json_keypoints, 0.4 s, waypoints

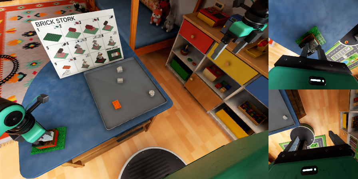R 422 -331 306, 0 0 -100, 0 -100 0, 110. L 431 427 83, 0 -1 -100, -83 -56 0, 31. Base. Camera 199 184 607, 49 -27 -83, -37 -92 8
{"right": {"points": [422.3, -330.5, 426.1, 422.1, -265.6, 306.0, 422.1, -395.6, 306.1]}, "left": {"points": [431.2, 427.3, 202.8, 410.3, 412.3, 82.9, 452.7, 440.8, 82.8]}, "base": [0.0, 0.0, 0.000]}

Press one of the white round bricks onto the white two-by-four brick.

{"right": {"points": [422.2, -330.6, 426.1, 422.0, -265.7, 306.0, 421.9, -395.7, 306.1]}, "left": {"points": [431.3, 427.7, 202.4, 405.3, 409.3, 82.5, 457.6, 444.5, 82.3]}, "base": [-0.1, -0.1, 0.000]}
